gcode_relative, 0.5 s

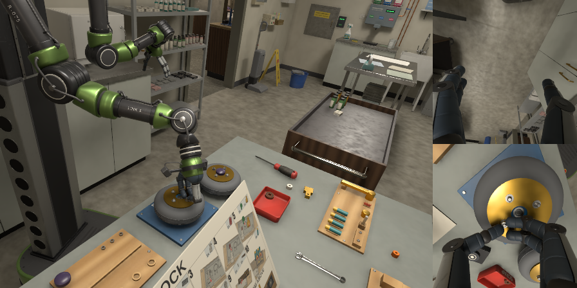R 618 -220 76, 0 0 -100, -66 75 0, 2, tips 0 -10 130, 12 10 131, -12 8 130. L 166 550 193, 4 13 -99, -98 17 -1, 126, tips 0 75 145, 12 -74 147, -12 -74 147. Base. Camera 781 -837 648, -14 85 -50, 97 23 12

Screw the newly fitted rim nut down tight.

T1 G91 G1 X0.0 Y0.0 Z0.0 A0.0 B0.0 C0.0 S0.0
T1 M100 (thumb) 0.0 4.1 -2.6
T1 M100 (index) 0.0 1.5 -0.7
T1 M100 (middle) 0.0 0.4 -0.9
